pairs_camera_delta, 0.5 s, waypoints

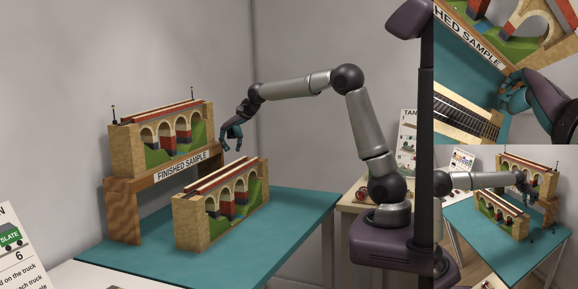R 59 12 1832, 9 95 29, -88 -6 48, 28, tips 15 26 125, 24 69 125, 6 69 125, -10 40 66, -21 39 59. Camera 643, -6 -97 -23

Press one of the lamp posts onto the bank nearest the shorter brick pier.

position x=+9 y=-26 z=+132 rotation rx=-2.2 ry=-0.7 rz=+1.4 grip=+1 thumb thumb_x=+0 thumb_y=+0 thumb_z=+0 index index_x=+0 index_y=+0 index_z=+0 middle middle_x=+0 middle_y=+0 middle_z=+0 ring ring_x=+0 ring_y=+0 ring_z=+0 little little_x=+0 little_y=+0 little_z=+0
